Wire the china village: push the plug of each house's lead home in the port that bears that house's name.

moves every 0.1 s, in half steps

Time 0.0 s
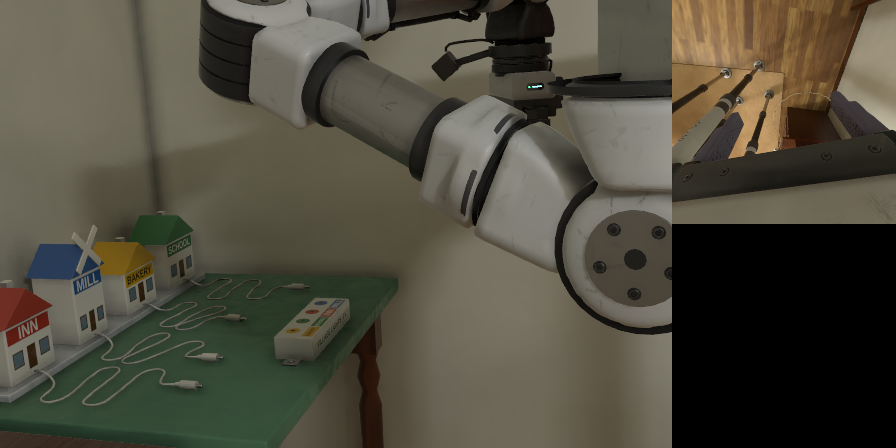C512 R552545489501600500493500600110e483499431

hold
B501499499
B502495497
B505489494
B507483491
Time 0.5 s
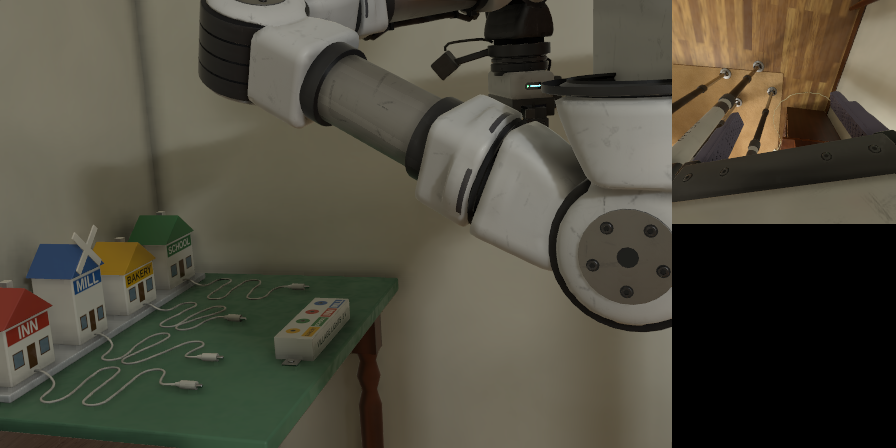C512 R552545491501600500494500600110e482499435

B509478487
B511473484
B513469482
B515466481
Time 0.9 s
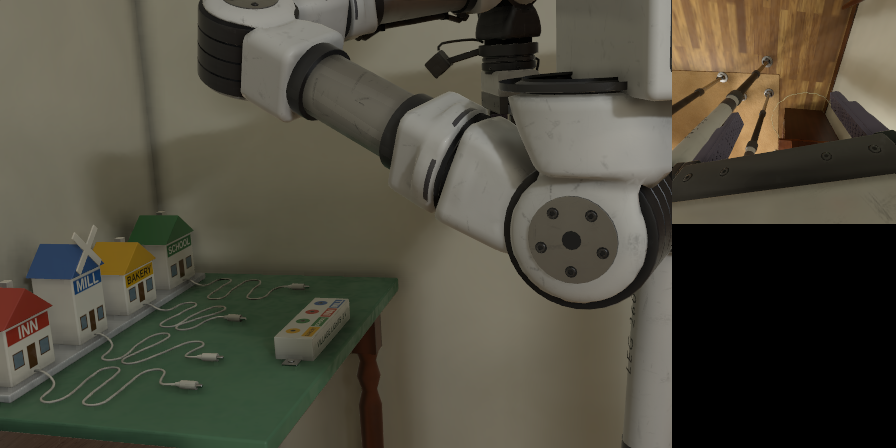C512 R551545505501600500499500600110e479499451

B516463479
B517460477
B518458475
B518456475
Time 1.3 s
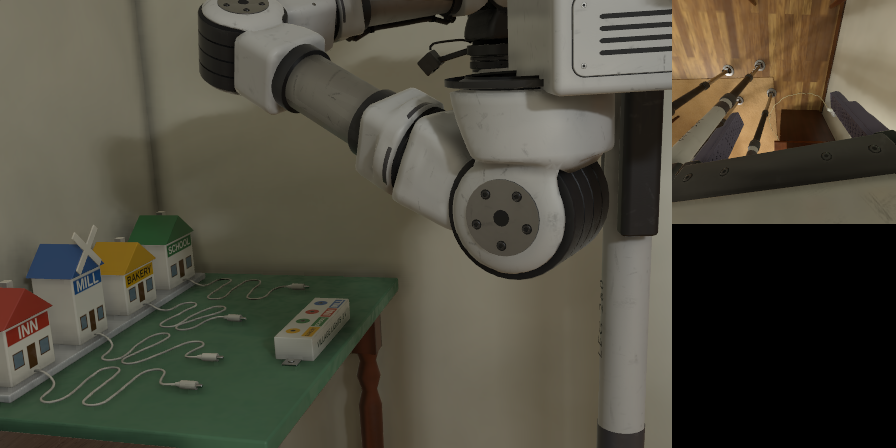C512 R551545525501600500505500600110e475499476

B518456475
B518457475
B518458475
B517460477
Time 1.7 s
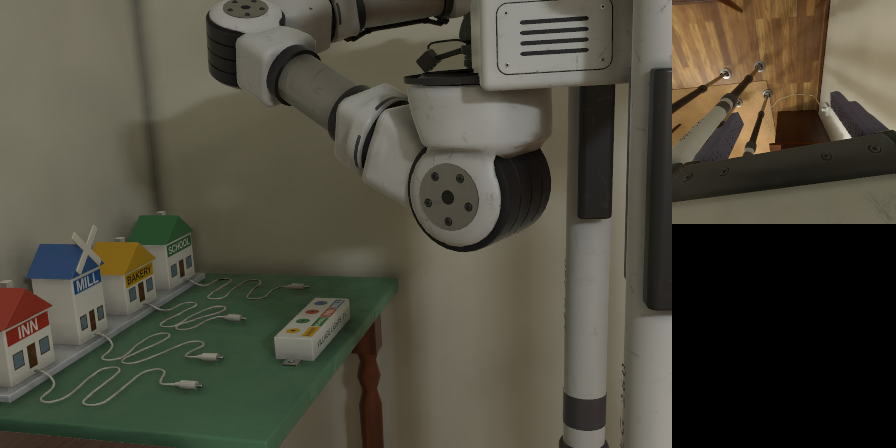C512 R552545547501600500513500599110e473499504

B516462478
B514465480
B513469482
B511473485
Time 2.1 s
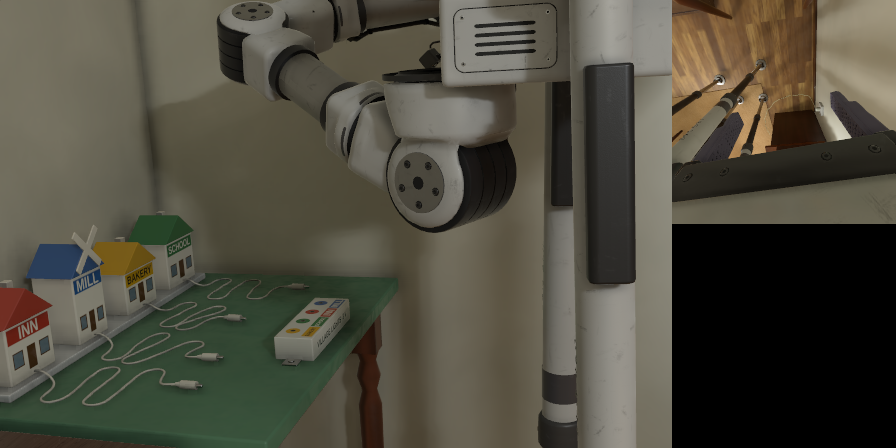C512 R555545565501600500519500598110e473499527

B510478487
B507483490
B505488493
B503494496
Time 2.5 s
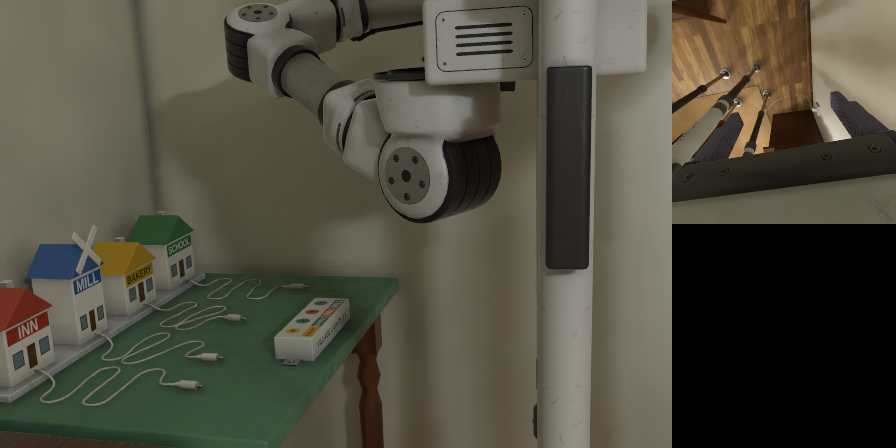C512 R556545575501600500522500598110e474499539

hold
hold
hold
hold
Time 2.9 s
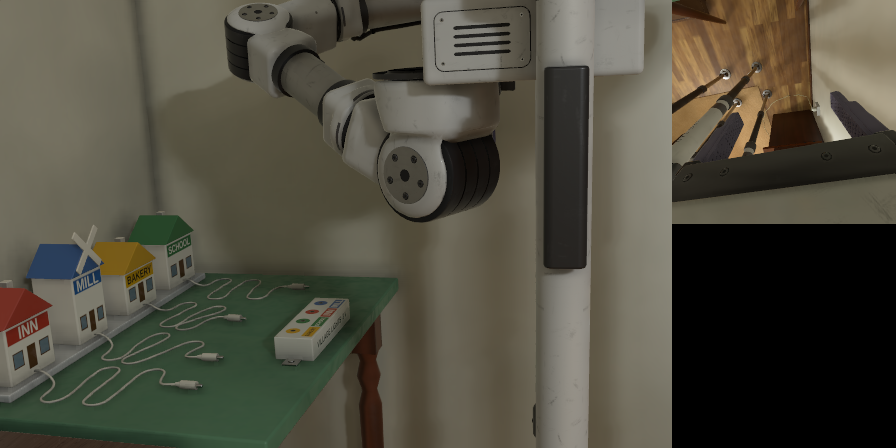C512 R557545575501600500522500598110e474499539

hold
hold
R486504501500500500460
R468508503500500498460
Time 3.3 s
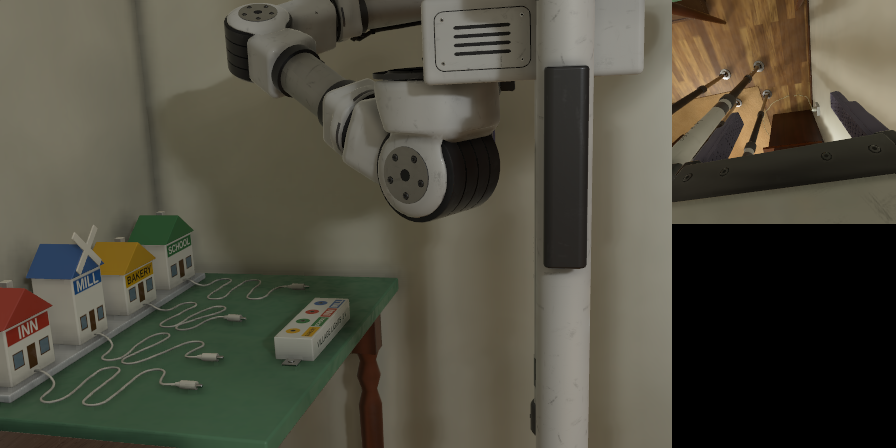C512 R556545575501600500522500598110e473499539

R442514503500502496460
R422520505497504494500
R402528507497504492500
R388532509497504492500
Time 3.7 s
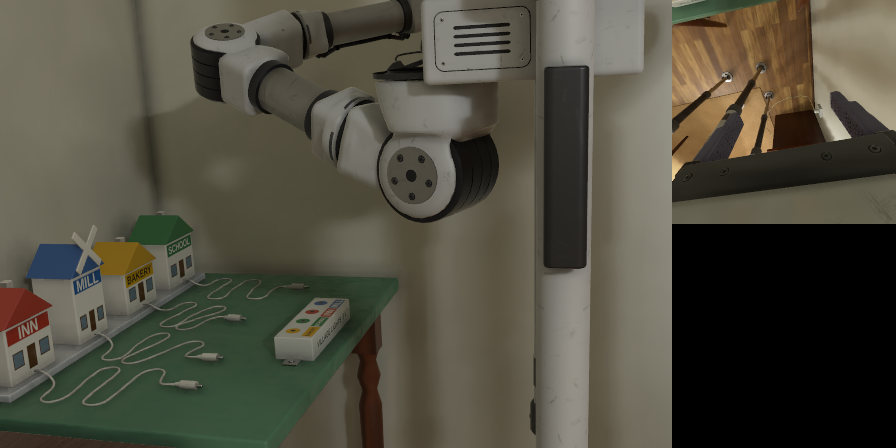C512 R540550576505600499524500597110e461506531

R382534509497504490500
R384534507495504490460
R386536509495504490460
R386536509497506490460
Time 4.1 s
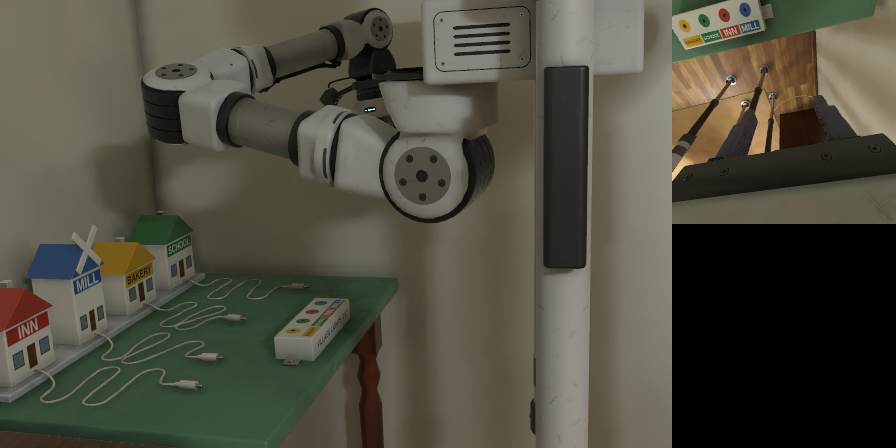C512 R515557579513599496527501596070e447518517

R386538509497506490463
R386540509497504488500
R388544507495504488500e479514448
R390546508497506490500e486508461
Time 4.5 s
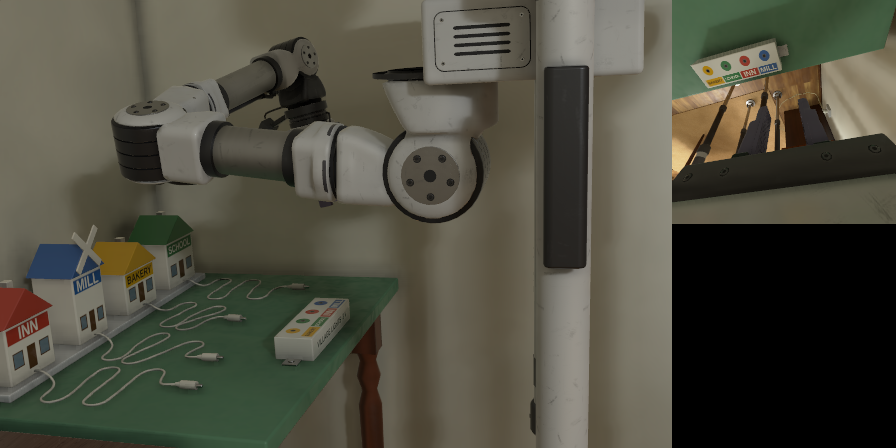C512 R491566581521597492531501595033e441526505

R392546508497506490500
R392552508497506488500
R394558508497504490500
R398562508497504492500
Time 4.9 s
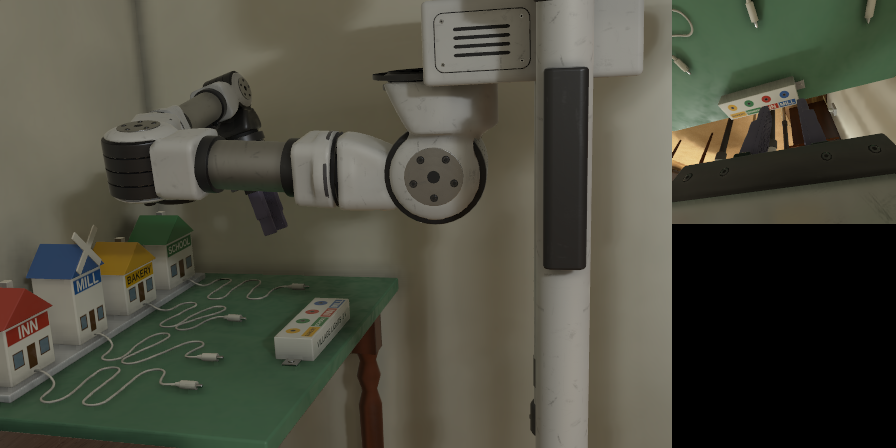C512 R468577583529595489535500594033e439533500

R406568507497504492500
R418574508497504492500
R438574506497504494500
R460566504500502496500
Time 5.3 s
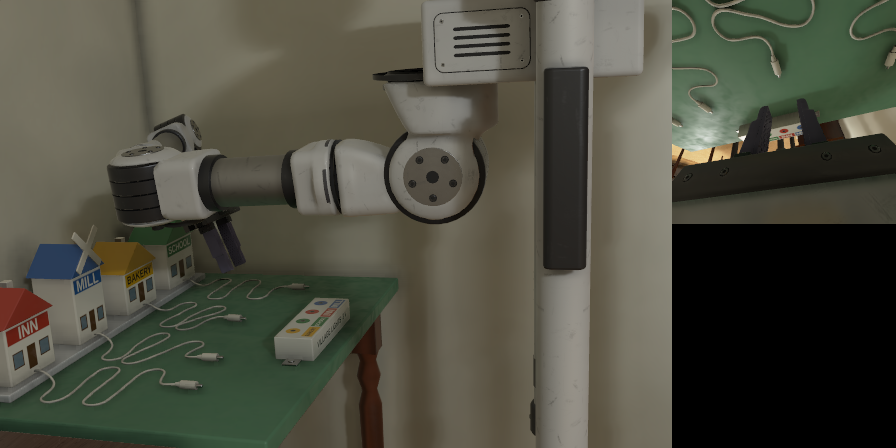C512 R450592584534593486538500593033e440541503

R480550504
R492534503
R500518502
hold
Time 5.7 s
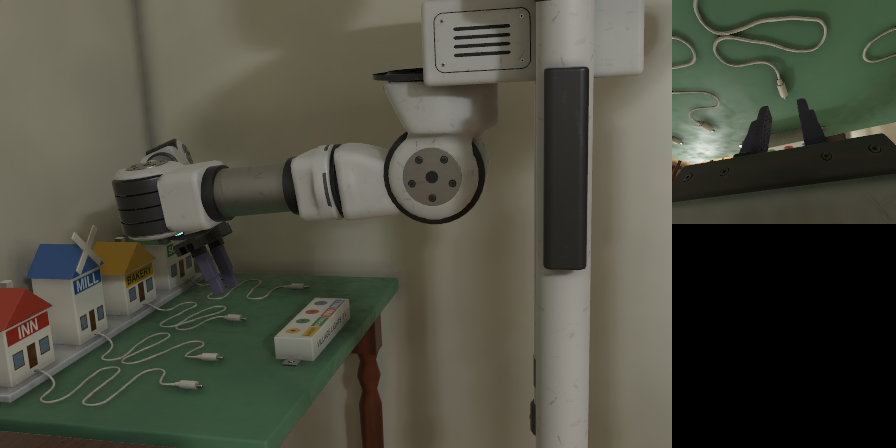C512 R448600585535593486538500593033e440545504

hold
R500498500
hold
hold
R504512498498500496492
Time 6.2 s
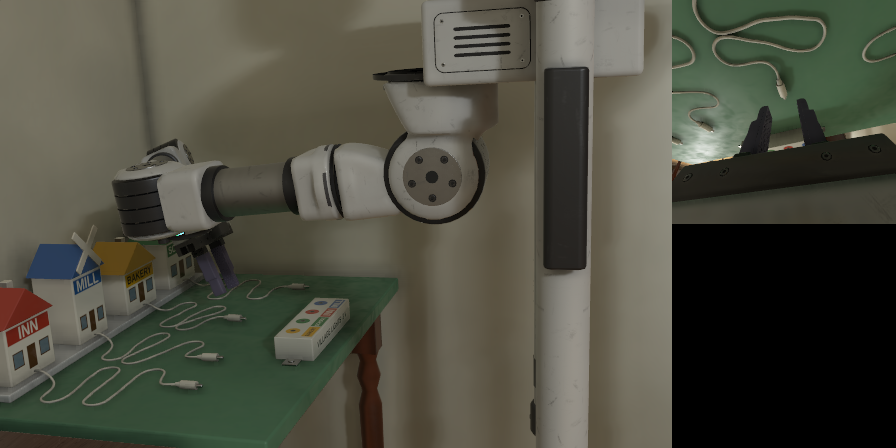C512 R448600585535593486538500593033e440545503

R508524497497500492500
R510538495495498486500
R508542495492496483500
R508542497495498486500
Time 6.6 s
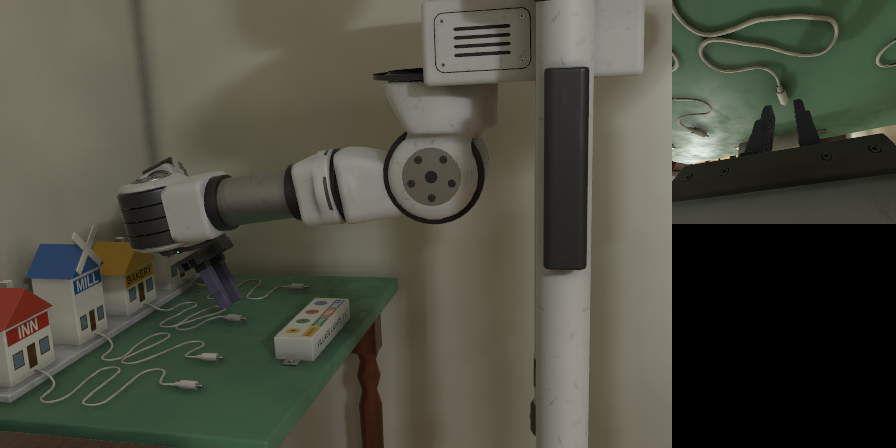C512 R449607584543589483536500593025e442550505

R506534497497498492500
R502524498
R500514500500500498500
R500508500
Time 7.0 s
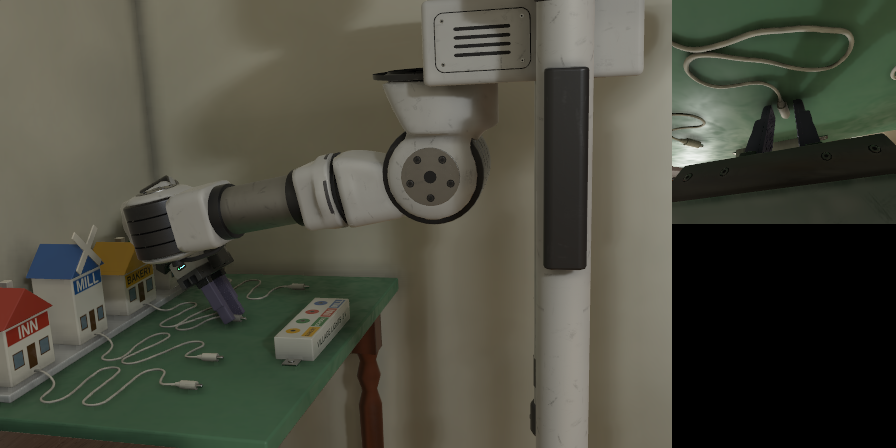C512 R450612584547587482536500593025e443553506

hold
R500506500
hold
R500506500500500500475
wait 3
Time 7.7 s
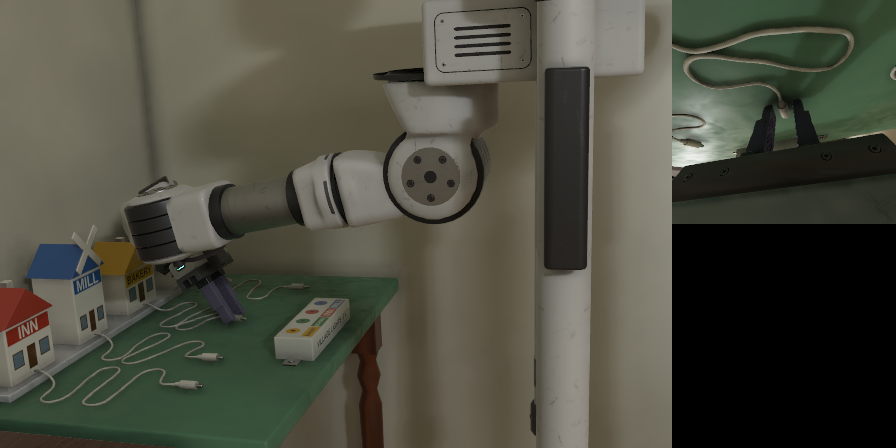C512 R450612584547586482536500593016e443553506

hold
hold
R500504500
R502494500500500502500
R502480498501500506500
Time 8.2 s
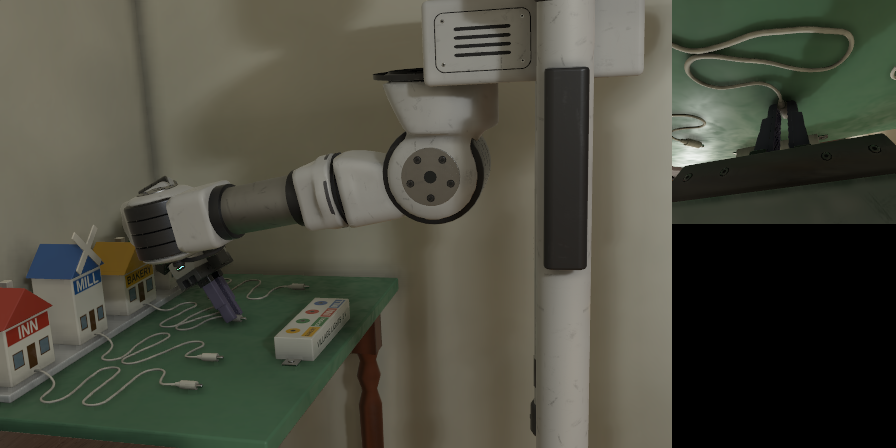C512 R450612584547587482536500593011e443553506

R505460489504498518500
R510448481505494530500
R517446472508492539500
R523452466508492545500
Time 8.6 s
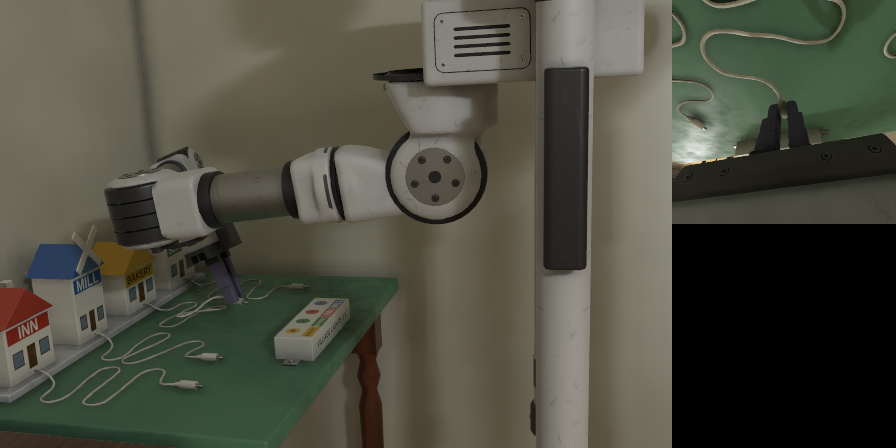C512 R452602580529595487532503595011e438545497

R526458461509492549500
R528464459509492549500
R528470457509492549500
R528476457509492549500
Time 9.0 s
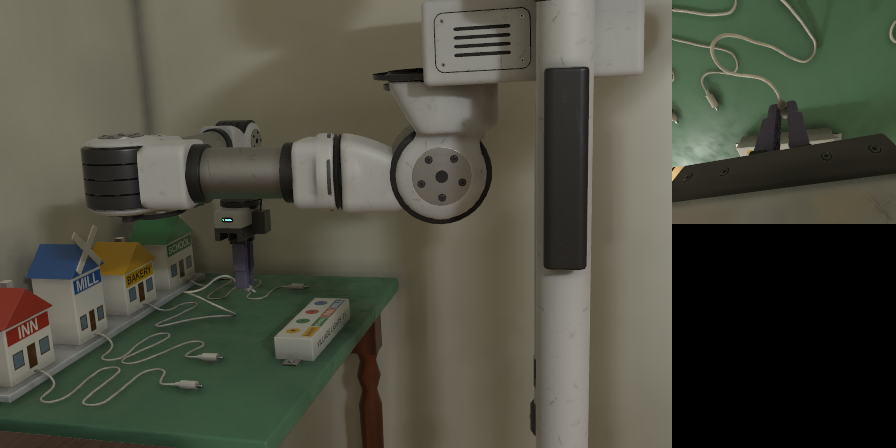C512 R458594571493600496525506597011e436532487

R530480459509492549500
R532482457509490549500e505454508
R534486457509490549500e509460527
R534488457507492550500e517444549
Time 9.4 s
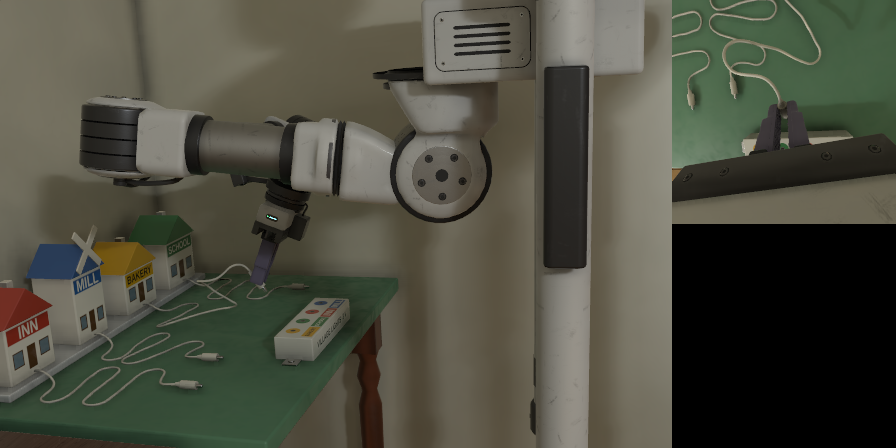C512 R464591562458591501516506599011e437522488

R536492456507492550500e527430570
R538494454509490549500e537430589
R538498452511490547500e546450604
R538502452508492543500e553470614
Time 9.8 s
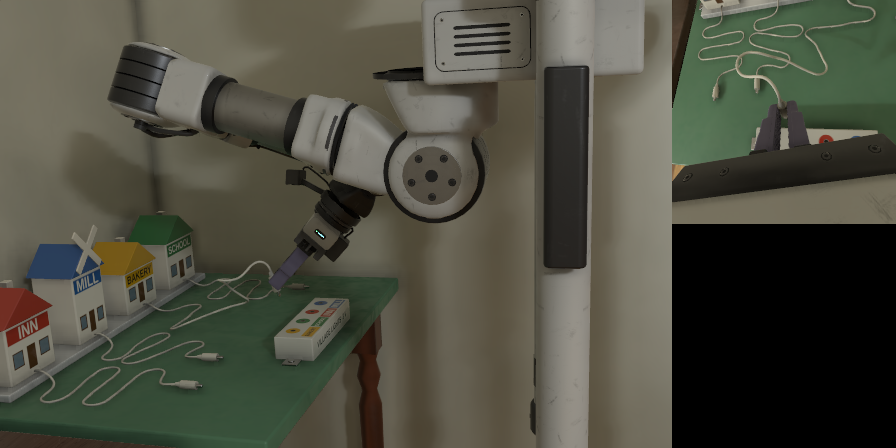C512 R472589552428570504508503600011e445509506

R534508459508492537500e557488611
R529510465505494530500e558500599
R520514476504496520500e541506570
R511514485503498510500e526506542
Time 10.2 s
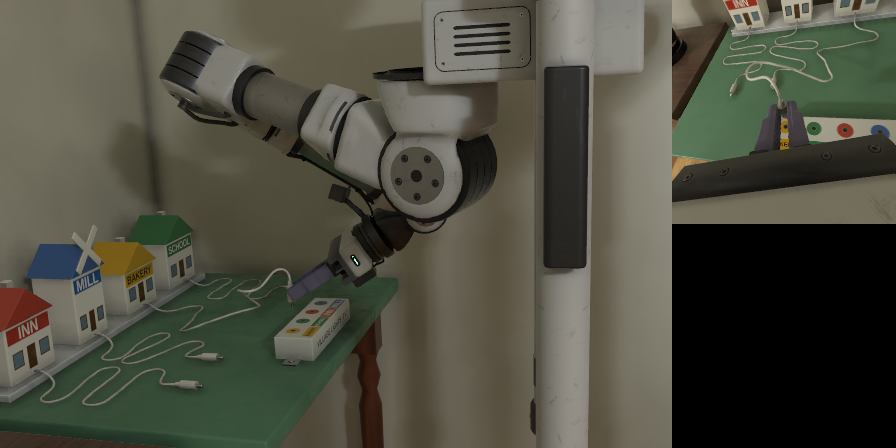C512 R478591544414551504504500600011e456508526

R505512491e512504519
hold
hold
hold
R498504500e504494502
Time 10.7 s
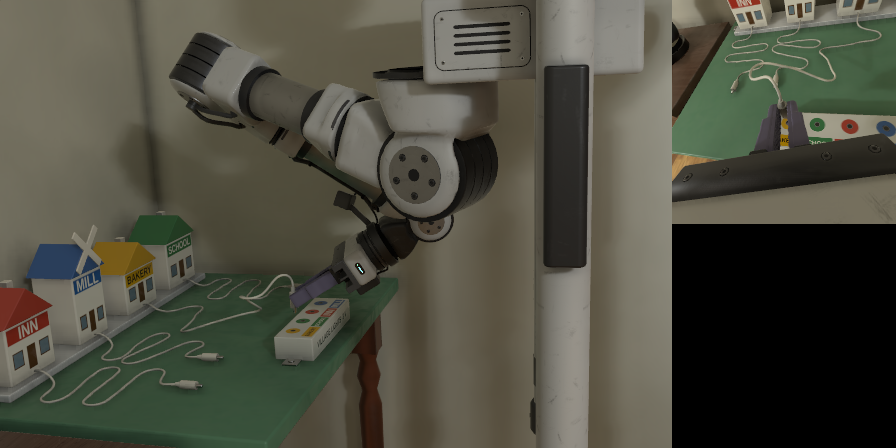C512 R478593543414550503504500600011e458508528

R496510498e511490507
R496518498e513494513
R496524496e511502515
R498524498
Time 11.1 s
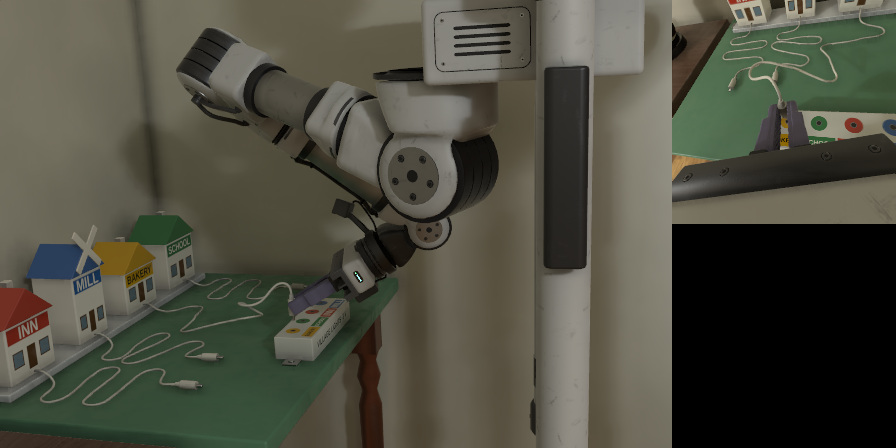C512 R477596542414550503504500600011e460507531

R500522500
R500518500
R500512500
R500508500
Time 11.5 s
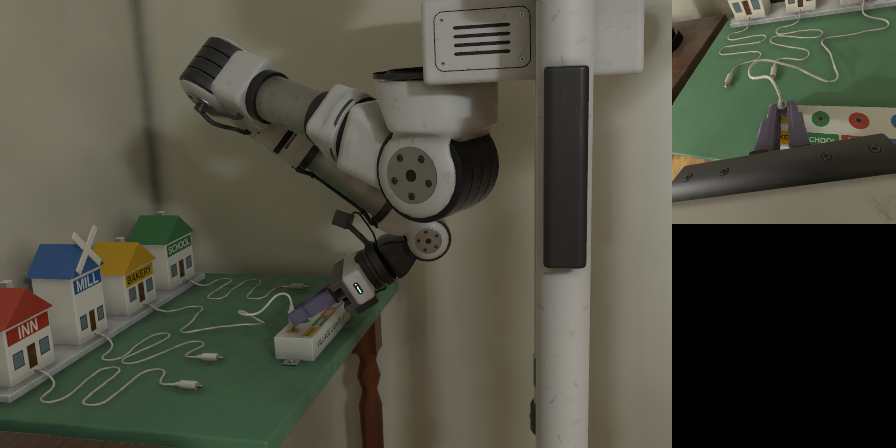C512 R477600542414550503504500600011e461510532

R500508500
hold
hold
hold
R500510500
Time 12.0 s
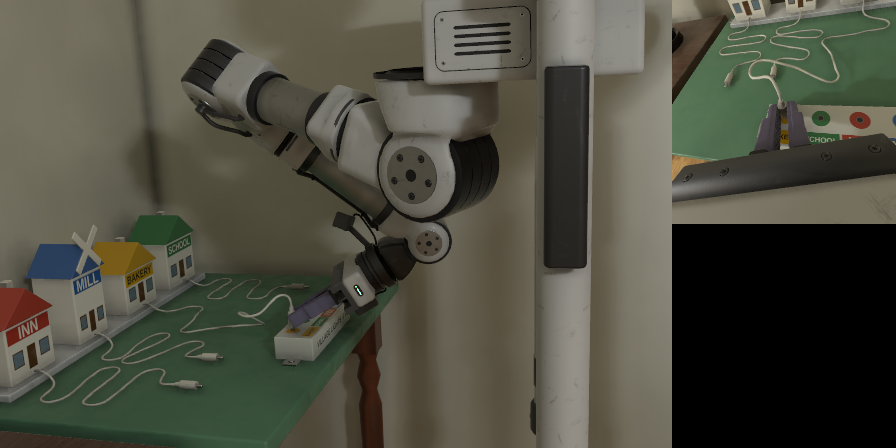C512 R477600542413550503504500600011e461511533

R500516500500500496500
R500518502499500494500
R500520502
R500520500
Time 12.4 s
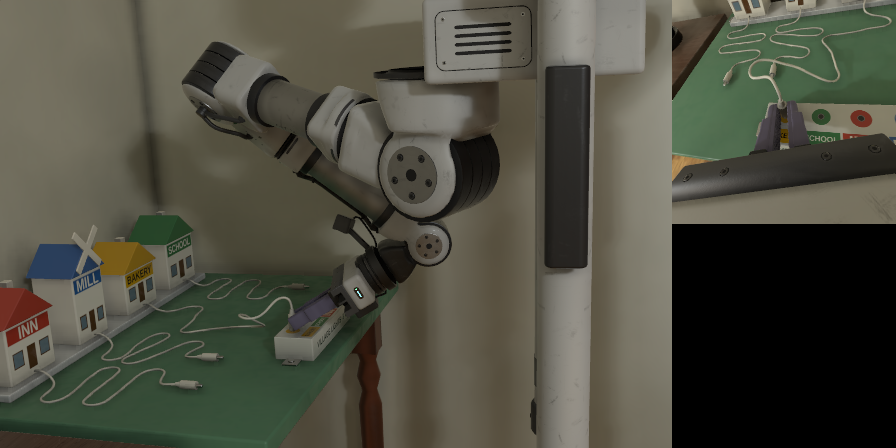C512 R477602542413550503503500600011e461512533

R500516500499502494500
R500514500
hold
hold
R500508500
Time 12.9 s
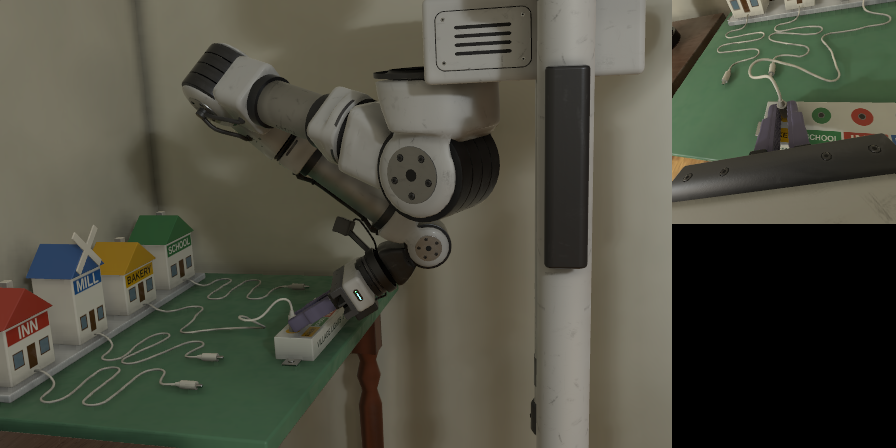C512 R477602542413550504504500600011e461512534

R500504500500500496500
R500500500500500498500
R502498500500500500500
hold
hold
R502498500500500500515
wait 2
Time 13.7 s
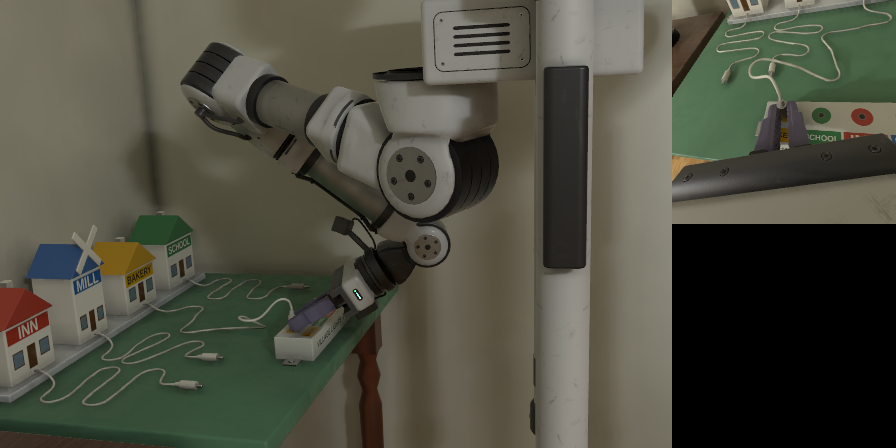C512 R477602542414551504504500600011e461512533

hold
hold
hold
R500498502
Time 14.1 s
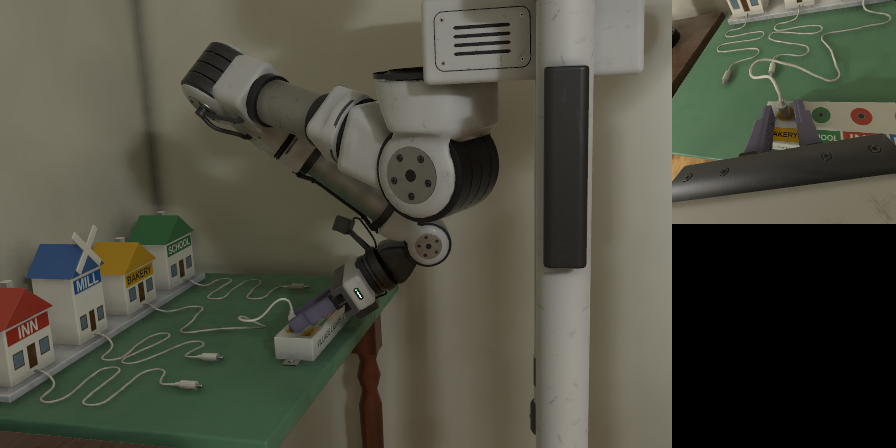C512 R477602542414551504504500600026e461512533

R510490501
R518476500500498498500
R520456498495496488500
R514440497488494475500
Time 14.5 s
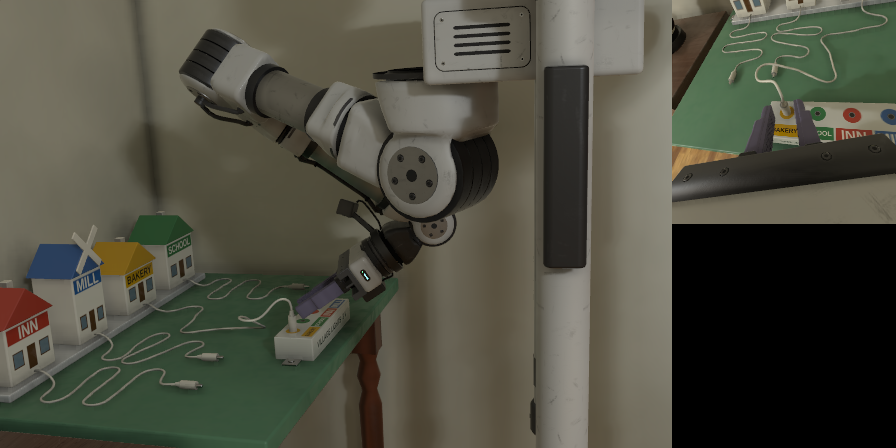C512 R481595542417556500502503600026e461507531

R494434497486494463500
R473436494488494453500
R455448494491498449500e450442310
R445462495495502448500e447494306
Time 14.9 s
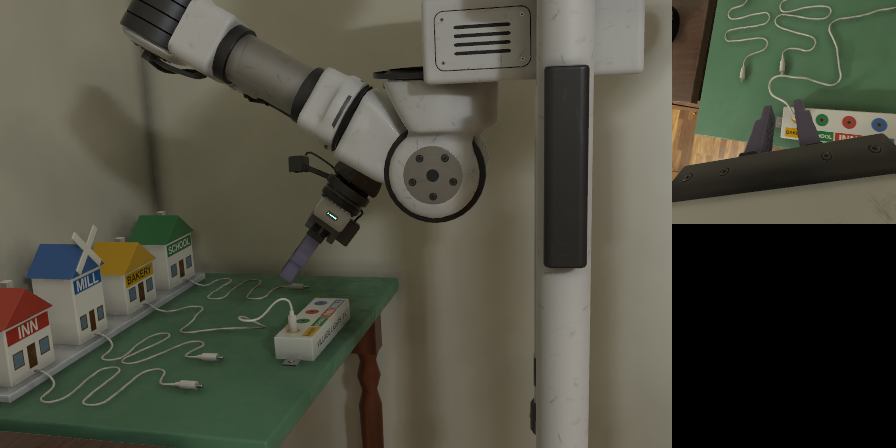C512 R476583542437577493501510599026e451490500

R437476496499504448500e444556316
R433488496499504448500e446598336
R431502494501506448500e465602365
R433514494501508446500e484586397
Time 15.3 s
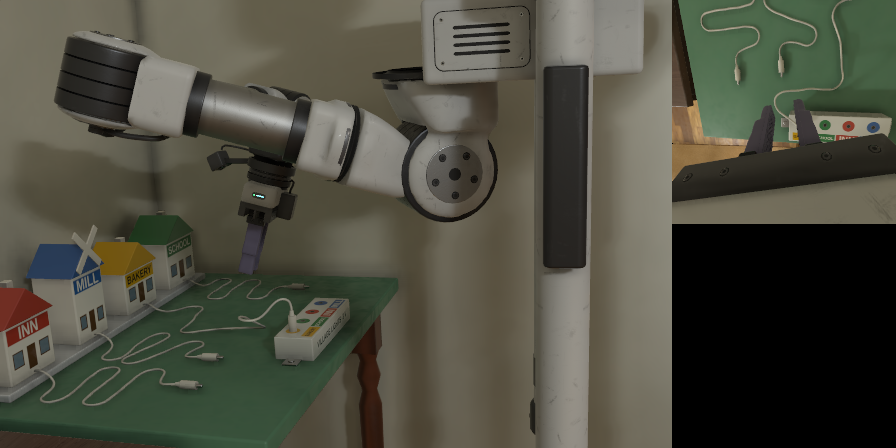C512 R461580541476597494510508599026e441506465

R435524494501510446500e493576424
R439534496501510448500e495564450
R445546495499510448500e492566479
R453554496497508450500e489570495
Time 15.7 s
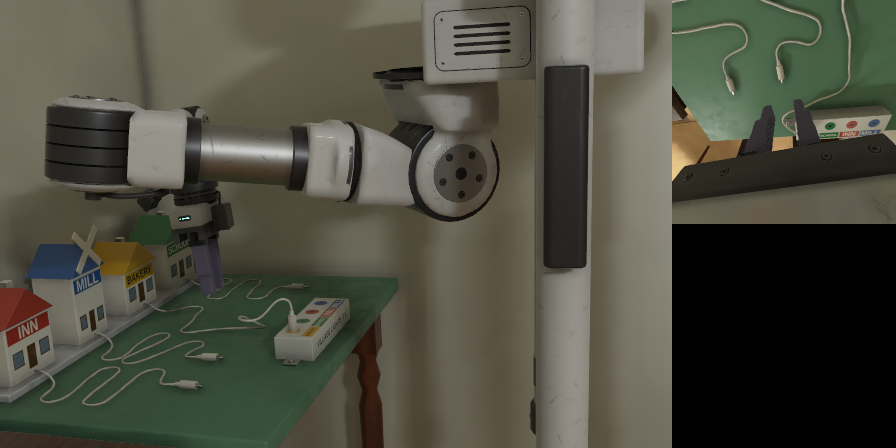C512 R450587541510599494518504598026e439521454

R466558499498508458500
R478556500499506466500
R488544499498504478500
R496532498499502488500
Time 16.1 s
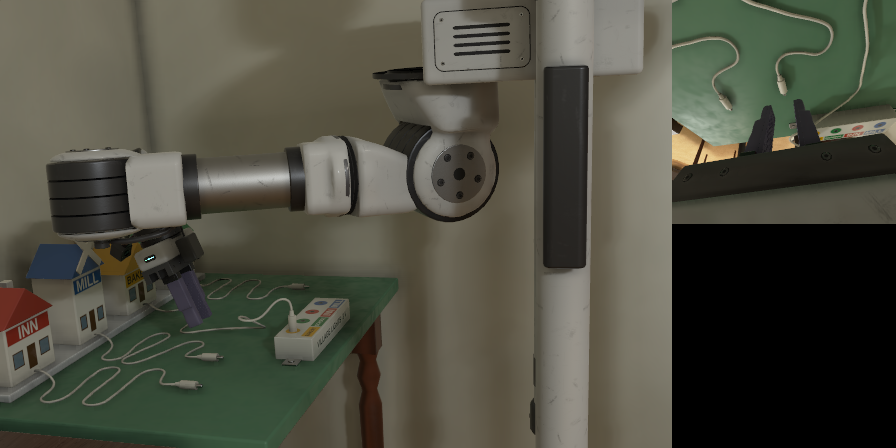C512 R444599540536593491523500597026e437534456

R500518500
hold
hold
hold
R504510500500500496500
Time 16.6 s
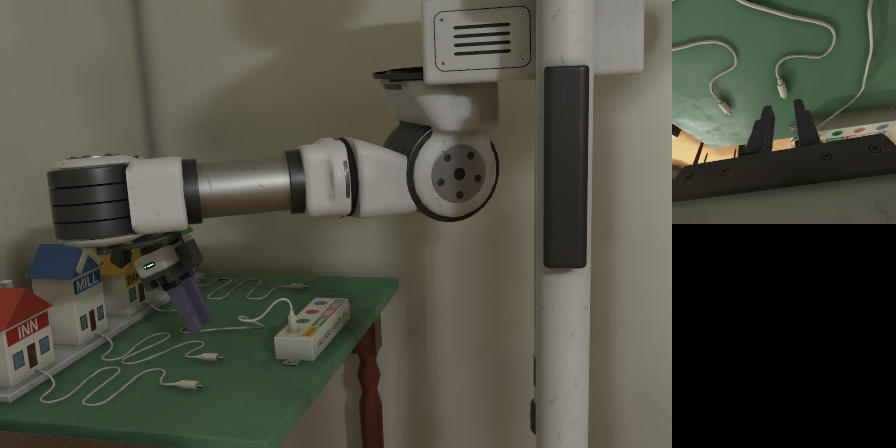C512 R444600540537593491523500597026e437536457

R508522499497500492500
R510534497497500486500
R510538497496500482500
R506538497496500484500
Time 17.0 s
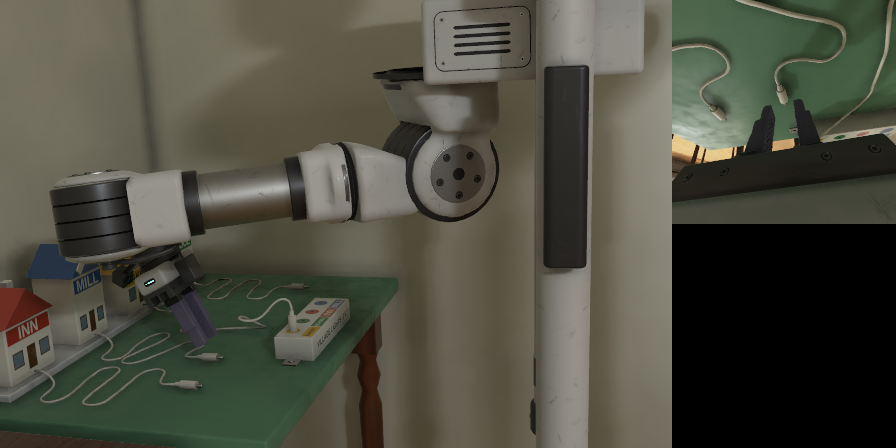C512 R446607540545589489523500597026e437541458

R504532500497500490500
R502522502
R500514500
hold
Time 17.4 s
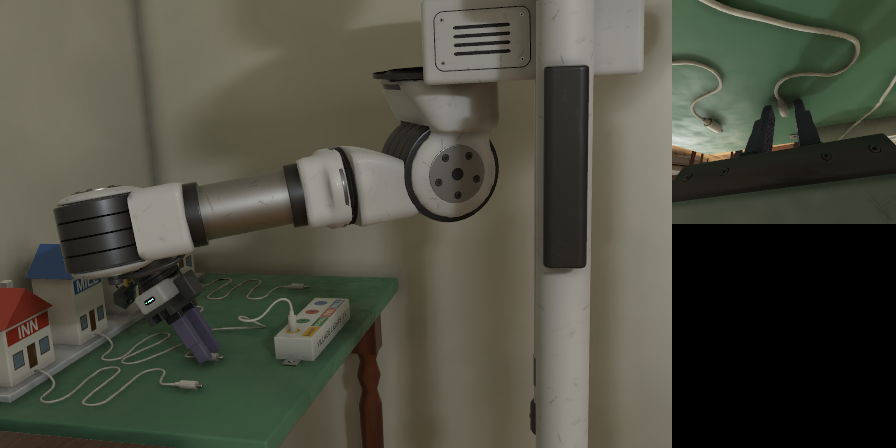C512 R447612540549586488523500597026e437545460

R500502500
hold
hold
R500502500
R500504500
R500500500
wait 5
R500500500500500500475
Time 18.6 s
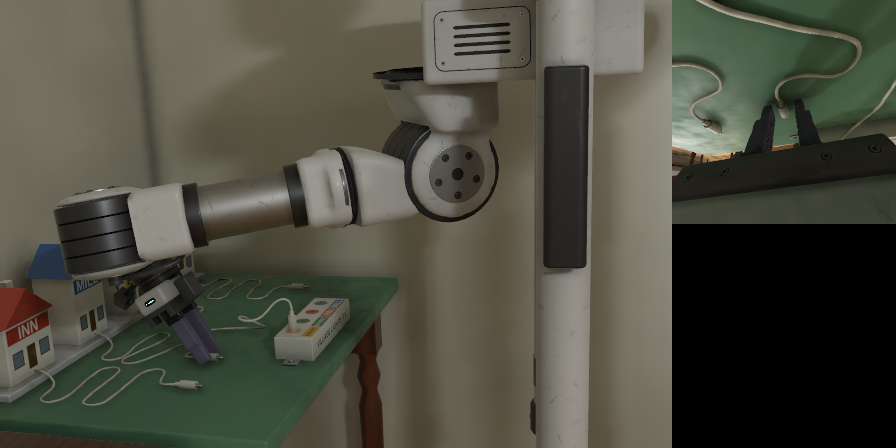C512 R447612540549586488523500597026e437545460

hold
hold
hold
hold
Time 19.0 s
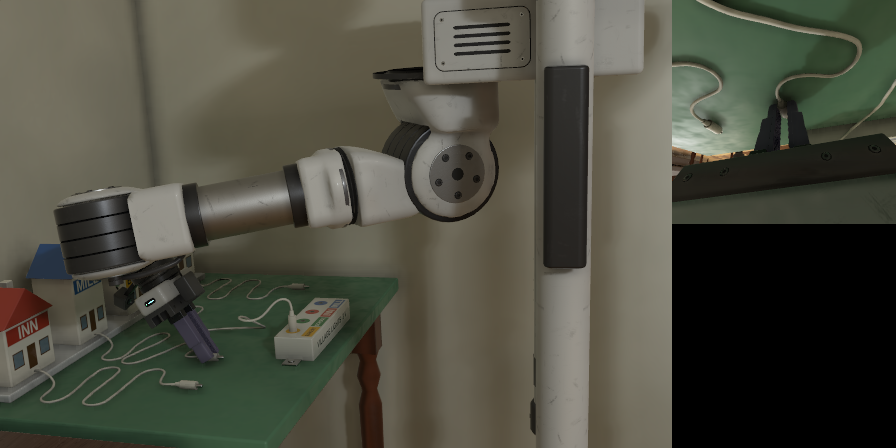C512 R447612540549586488523500597011e437545460

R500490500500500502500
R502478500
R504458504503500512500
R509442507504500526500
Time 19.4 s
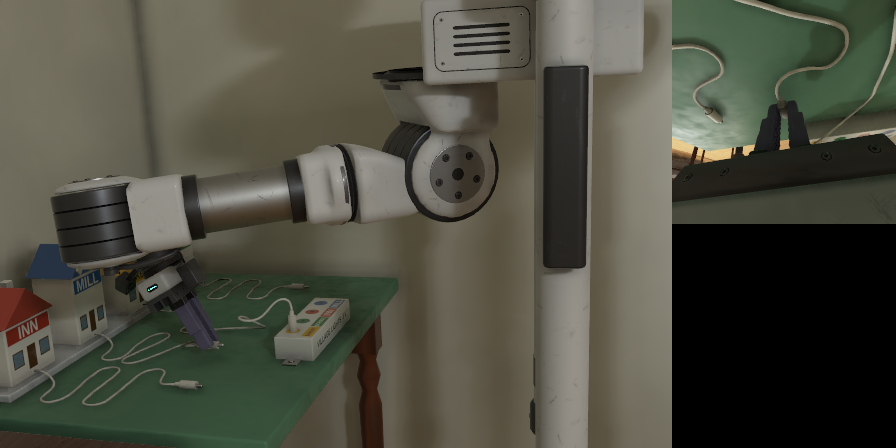C512 R447606541543590490523500597012e437542459

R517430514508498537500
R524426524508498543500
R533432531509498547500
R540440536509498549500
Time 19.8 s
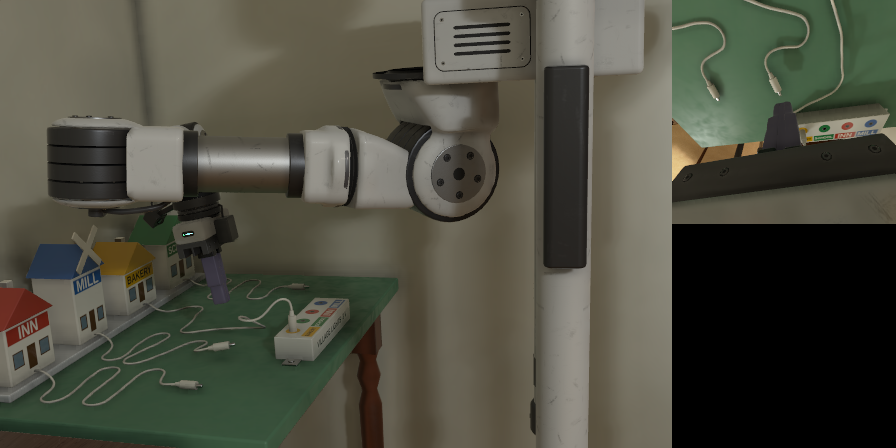C512 R453591546512599496521501598000e438526457

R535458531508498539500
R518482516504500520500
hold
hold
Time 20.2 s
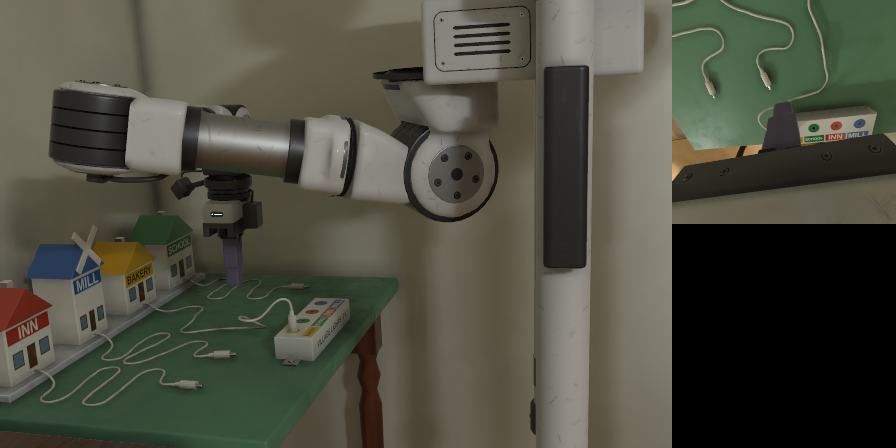C512 R456587549498600499521502598000e438518461

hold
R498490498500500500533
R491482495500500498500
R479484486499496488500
